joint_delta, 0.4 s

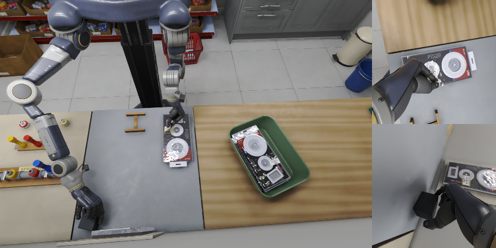R joints 25 81 -121 48 37 6 -3, 762 -166 46, 80 -20 -57, 24 97 0, 52, tips 15 1 124, 15 92 126, 6 44 74, -10 41 66, -22 39 60. L joints 6 -8 -15 136 -7 -104 120, 369 164 73, 57 -53 -63, 6 -74 67, 0, tips 15 -41 125, 17 -51 126, 6 -44 64, -10 -42 57, -22 -41 52. Torso joints 597. Base. Camera 809 203 951, -45 4 -89, 5 100 2

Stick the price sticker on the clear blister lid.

R595487598682465375452487t500512500i500489500m500500500r500500500l500500500 L500500500500501500500500t502489497i501505498m500500500r500500500l500500500 B500500500
